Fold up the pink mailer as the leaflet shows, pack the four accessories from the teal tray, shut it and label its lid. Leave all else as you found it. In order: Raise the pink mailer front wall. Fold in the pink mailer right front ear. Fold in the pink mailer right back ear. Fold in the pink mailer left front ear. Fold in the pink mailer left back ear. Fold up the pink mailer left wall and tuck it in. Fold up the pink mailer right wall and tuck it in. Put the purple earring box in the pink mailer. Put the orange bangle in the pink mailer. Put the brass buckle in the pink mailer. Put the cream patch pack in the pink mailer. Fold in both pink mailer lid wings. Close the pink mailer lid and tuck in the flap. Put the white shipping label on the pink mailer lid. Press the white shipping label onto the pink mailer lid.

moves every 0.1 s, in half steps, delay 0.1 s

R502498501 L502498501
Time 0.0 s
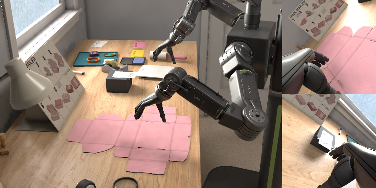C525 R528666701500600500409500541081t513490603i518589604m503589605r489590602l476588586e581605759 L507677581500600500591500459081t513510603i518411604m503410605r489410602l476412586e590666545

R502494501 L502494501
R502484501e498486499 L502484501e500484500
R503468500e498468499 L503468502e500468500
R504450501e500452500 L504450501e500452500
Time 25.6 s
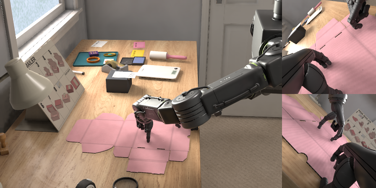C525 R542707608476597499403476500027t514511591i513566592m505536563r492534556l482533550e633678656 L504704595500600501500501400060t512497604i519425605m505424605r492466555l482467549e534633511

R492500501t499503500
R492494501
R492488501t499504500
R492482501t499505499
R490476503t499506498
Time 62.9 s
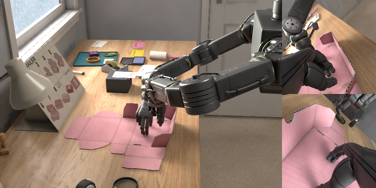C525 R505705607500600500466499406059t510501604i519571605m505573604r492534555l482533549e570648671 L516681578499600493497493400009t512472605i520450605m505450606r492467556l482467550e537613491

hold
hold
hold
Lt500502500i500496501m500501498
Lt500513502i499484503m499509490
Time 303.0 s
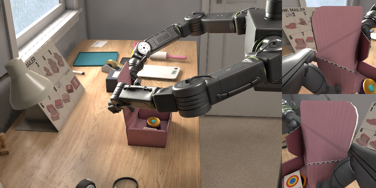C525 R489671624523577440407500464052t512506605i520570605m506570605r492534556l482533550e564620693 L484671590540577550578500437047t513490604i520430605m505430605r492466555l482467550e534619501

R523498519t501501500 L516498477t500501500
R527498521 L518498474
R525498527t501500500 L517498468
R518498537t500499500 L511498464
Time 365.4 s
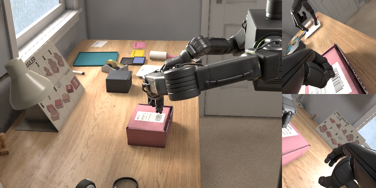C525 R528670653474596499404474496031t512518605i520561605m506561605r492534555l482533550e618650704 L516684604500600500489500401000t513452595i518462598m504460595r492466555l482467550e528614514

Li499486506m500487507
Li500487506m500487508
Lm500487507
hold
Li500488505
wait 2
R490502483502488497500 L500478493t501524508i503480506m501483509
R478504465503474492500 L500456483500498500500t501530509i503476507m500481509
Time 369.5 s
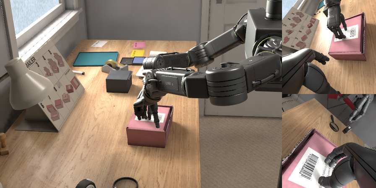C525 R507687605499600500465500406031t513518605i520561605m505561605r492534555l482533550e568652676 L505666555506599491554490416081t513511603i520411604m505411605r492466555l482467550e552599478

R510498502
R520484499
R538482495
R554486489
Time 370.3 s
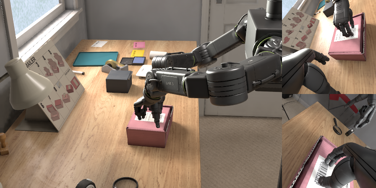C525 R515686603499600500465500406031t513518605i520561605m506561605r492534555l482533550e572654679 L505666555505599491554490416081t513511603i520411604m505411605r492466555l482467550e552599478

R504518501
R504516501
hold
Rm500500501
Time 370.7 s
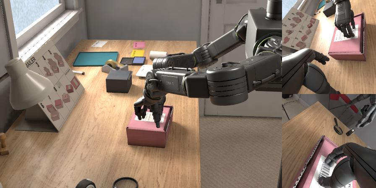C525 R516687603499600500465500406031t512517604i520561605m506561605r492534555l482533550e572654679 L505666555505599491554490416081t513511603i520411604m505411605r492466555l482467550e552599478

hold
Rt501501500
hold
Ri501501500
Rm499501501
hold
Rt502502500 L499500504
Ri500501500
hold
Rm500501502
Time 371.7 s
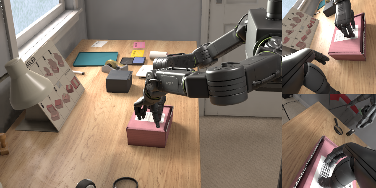C525 R516687603499600500465500406032t512517604i520561605m505561605r492534555l482533550e572654679 L505667555505599491554490416081t513511603i520411604m505411605r492466555l482467550e551599478

hold
Rt503502501m501501502
Rt503503501
R502504504t503496500i500506500m501509501
R503482502t503489500i500511500m500516501
R505454511500504497500t503487500m500518501 L502498501
R506428526500510500500t500491500e489456534
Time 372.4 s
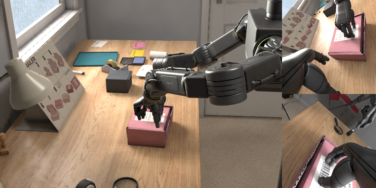C525 R516687603500600500465500406040t514514605i520567605m506566605r492534555l482533550e572654679 L505667555506599491554490416081t513511603i520411604m505411605r492466555l482467550e551599478

R514424554501518498500t498498500m500500499e501442557
R521442585504530498500m500495499e528446576
R523458609503538495500
R526470623506544495500m500497500
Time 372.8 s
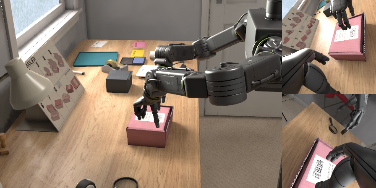C525 R518676610500600501457501410055t513506605i520572605m505575605r492534555l482533550e573647687 L505666555506599491554490416081t513511603i520411604m505411605r492466555l482467550e552599478

R528474627506546495500
R527474629506546495500
R526474626506546495500
R526474626506544495500
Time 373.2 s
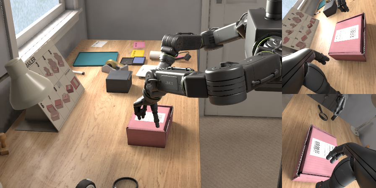C525 R522671631503600503435505424053t513506605i520572605m505572605r492534555l482533550e585640700 L505666555506599491554490416081t513511603i520411604m505411605r492466555l482467550e552599478

R524476615506540495500
R521480595506534495500
R514486566503524495500
hold
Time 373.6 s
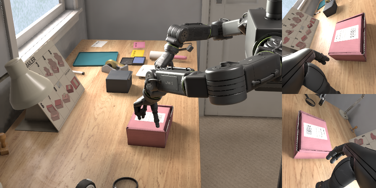C525 R526667650507600505420509441053t513506605i520572605m505572605r492534555l482533550e598632709 L505666555506599491554490416081t513511603i520411604m505411605r492466555l482467550e552599478

R504496515
hold
hold
hold
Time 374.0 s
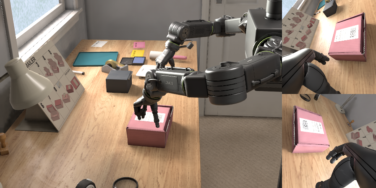C525 R527666655509599505416510446053t513506605i520572605m505572605r492534555l482533550e600630711 L505666555506599491554490416081t513511603i520411604m505411605r492466555l482467550e551599478

hold
hold
hold
hold
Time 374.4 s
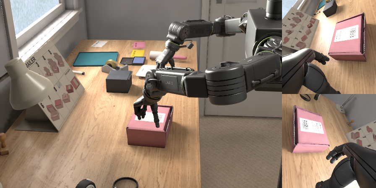C525 R527666655509599506417510446053t513506605i520572605m505572605r492534555l482533550e600630711 L505666555506599491554490416081t513511603i520411604m505411605r492466555l482467550e551599478

hold
hold
hold
hold
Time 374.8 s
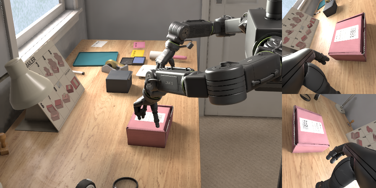C525 R527666655509599506417510446053t513506605i520572605m505572605r492534555l482533550e600630711 L505666555506599491554490416081t513511603i520411604m505411605r492466555l482467550e551599478

done
